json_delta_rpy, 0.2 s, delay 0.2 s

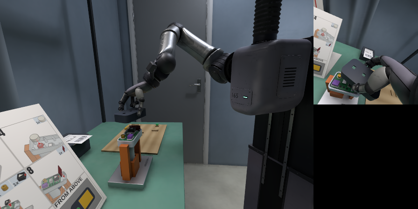R 476 -87 202, 27 34 -90, 77 -63 -1, 53, tips 13 5 104, 20 71 105, 5 70 105, -8 36 47. Base. Camera 499 407 329, -22 -95 -21, -97 23 -4

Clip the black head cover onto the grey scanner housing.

{"arm": {"position": {"x": 2.7, "y": 9.0, "z": -14.2}, "rotation": {"roll": 0.0, "pitch": 0.0, "yaw": 6.0}, "grip": 0.47}}
